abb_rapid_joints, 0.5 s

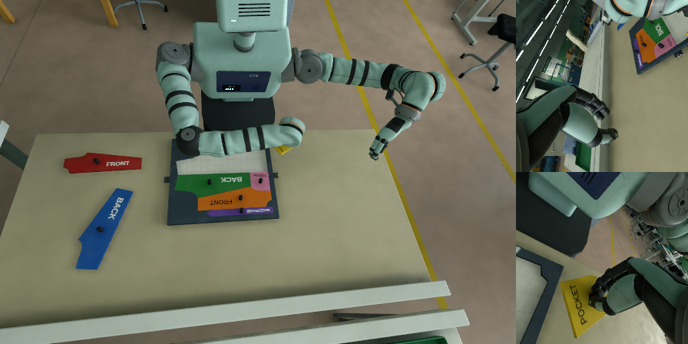R joints 99 14 -64 89 -93 95 91, 322 145 913, 0 2 -100, -90 44 1, 7, tips 13 28 104, 20 47 105, 5 47 105. L joints 41 91 10 104 -101 95 122, 494 367 1084, 28 9 -96, -56 83 -9, 24, tips 13 -21 104, 20 -58 106, 6 -58 105. Torso joints 155. Base. Camera 852 -103 1692, -46 15 -88, 12 99 11
T_ROB_R: MoveAbsJ [99.4,14.1,-64.2,89.4,-93.2,95.1,90.6], vmax, fine, tool0;
T_ROB_R: g_MoveTo 6.5;
T_ROB_R: Set_thumb [12.7,27.8,104.2];
T_ROB_R: Set_index [19.5,46.6,105.2];
T_ROB_R: Set_middle [5.1,47.3,105.2];
T_ROB_L: MoveAbsJ [41.1,90.8,10.4,104.2,-101.4,95.0,121.6], vmax, fine, tool0;
T_ROB_L: g_MoveTo 24.1;
T_ROB_L: Set_thumb [12.8,-21.1,104.3];
T_ROB_L: Set_index [19.7,-57.5,105.7];
T_ROB_L: Set_middle [5.6,-58.0,105.0];
Set_torso [154.7];
Set_base [0.0,0.0,0.0];

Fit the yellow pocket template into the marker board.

T_ROB_R: MoveAbsJ [107.6,17.6,-75.1,84.3,-88.5,115.9,41.8], vmax, fine, tool0;
T_ROB_R: g_MoveTo 0.0;
T_ROB_R: Set_thumb [13.1,37.6,101.2];
T_ROB_R: Set_index [18.3,41.7,103.2];
T_ROB_R: Set_middle [5.0,43.0,103.2];
T_ROB_L: g_MoveTo 24.4;
T_ROB_L: Set_thumb [13.1,-21.0,104.2];
T_ROB_L: Set_index [19.7,-57.8,105.2];
T_ROB_L: Set_middle [5.6,-58.1,104.9];
Set_base [0.0,-0.1,0.0];
